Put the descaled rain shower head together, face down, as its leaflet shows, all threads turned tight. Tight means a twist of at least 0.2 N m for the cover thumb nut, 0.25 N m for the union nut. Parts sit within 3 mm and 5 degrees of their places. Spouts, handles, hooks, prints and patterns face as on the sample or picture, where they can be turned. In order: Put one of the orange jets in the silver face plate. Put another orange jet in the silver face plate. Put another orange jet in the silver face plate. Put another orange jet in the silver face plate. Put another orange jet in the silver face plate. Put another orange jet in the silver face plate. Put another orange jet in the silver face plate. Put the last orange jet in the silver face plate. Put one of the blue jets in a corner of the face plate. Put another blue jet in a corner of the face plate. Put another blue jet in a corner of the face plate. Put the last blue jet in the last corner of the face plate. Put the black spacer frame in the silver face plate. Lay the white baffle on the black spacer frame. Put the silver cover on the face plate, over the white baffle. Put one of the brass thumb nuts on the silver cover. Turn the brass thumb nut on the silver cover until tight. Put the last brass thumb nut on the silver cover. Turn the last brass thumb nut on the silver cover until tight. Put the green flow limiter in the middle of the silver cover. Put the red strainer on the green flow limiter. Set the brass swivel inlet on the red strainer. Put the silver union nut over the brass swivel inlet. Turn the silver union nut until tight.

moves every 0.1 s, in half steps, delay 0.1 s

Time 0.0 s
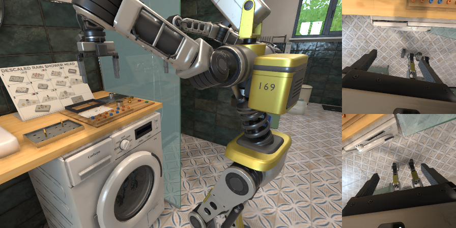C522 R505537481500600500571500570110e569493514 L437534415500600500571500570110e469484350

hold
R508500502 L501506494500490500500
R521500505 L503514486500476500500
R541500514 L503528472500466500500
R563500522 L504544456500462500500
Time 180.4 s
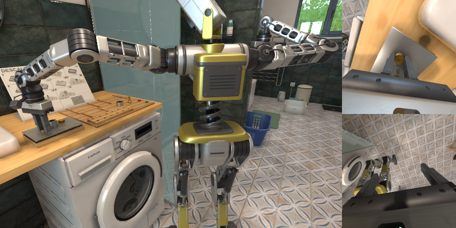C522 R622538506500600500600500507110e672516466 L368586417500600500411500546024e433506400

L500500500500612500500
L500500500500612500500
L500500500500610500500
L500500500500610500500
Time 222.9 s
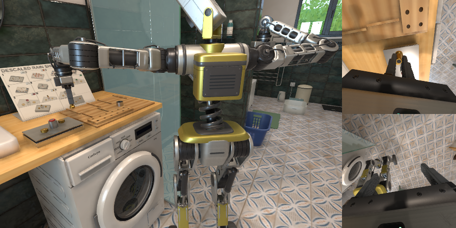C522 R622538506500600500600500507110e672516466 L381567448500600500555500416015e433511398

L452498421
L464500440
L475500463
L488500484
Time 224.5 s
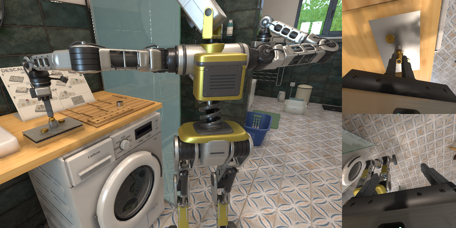C522 R622538506500600500600500507110e672516466 L370574430500600500555500416015e434514397

L500508500
hold
hold
L499504498
L501498497
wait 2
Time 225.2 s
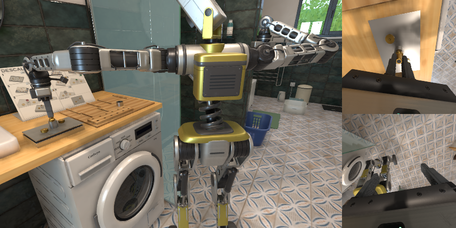C522 R622538506500600500600500507110e672516466 L370574430500600500555500416015e434514397

hold
L500500500500500500539
hold
hold
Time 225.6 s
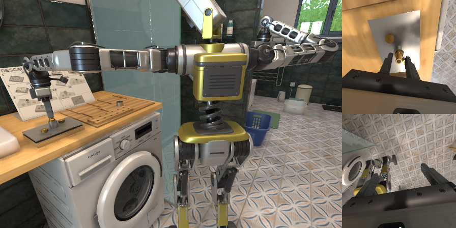C522 R622538506500600500600500507110e672516466 L370574429500600500555500416047e434514397

hold
L500492500
L500478500
L506464513500494500500
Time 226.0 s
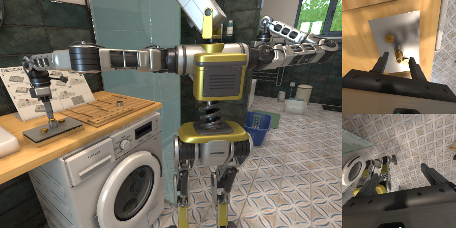C522 R622538506500600500600500507110e672516466 L370573430500600500555500416054e434514397

L519458535500486500500e499488503
L534464559500476500500e499490503
L543480579500468500500e495492507
L549494590500462500500
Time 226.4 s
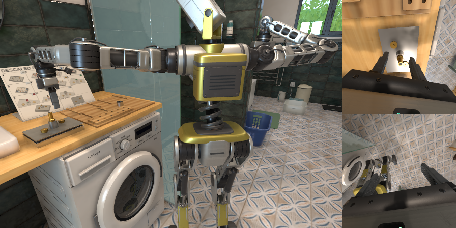C522 R622538506500600500600500507110e672516466 L376565441500600500568500426054e434511398

L552500592500462500500
L552500592500462500500
L552500592502462499500
L552500592502460499500
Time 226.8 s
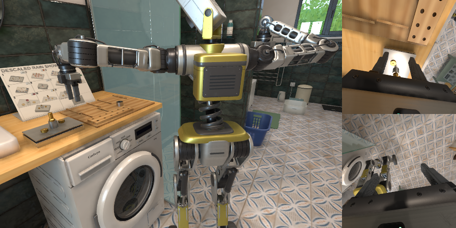C522 R622538506500600500600500507110e672516466 L387565461499600500585500448054e430510402

L552500592502460499500
L550500593499462498500e466506548
L550500593499462498500e463512556
L552500592500460500500e464512562
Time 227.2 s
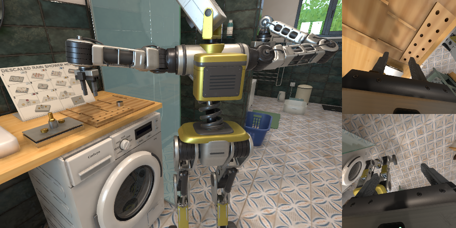C522 R622538506500600500600500507110e672516466 L398565480500600499597500474054e423510413

L552502592502460499500e466512568
L552502592502462499500e468518571
L552502592500462500500
L550510592500460500500
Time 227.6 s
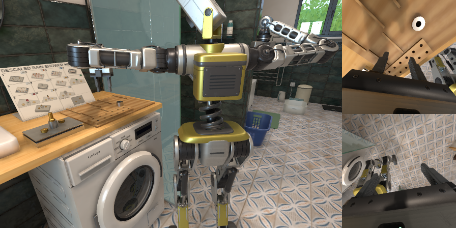C522 R622538506500600500600500507110e672516466 L408565498500600500600500498054e418513424

L547528586500460500500
L540546572502462499500
L528566548502462499500
L515568526500462500500
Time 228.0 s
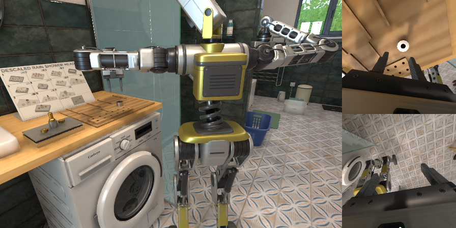C522 R622538506500600500600500507110e672516466 L418572515500600500596500526054e413518441

L505552511500462500500
L502530504501470502500
L500512500503484501500
hold
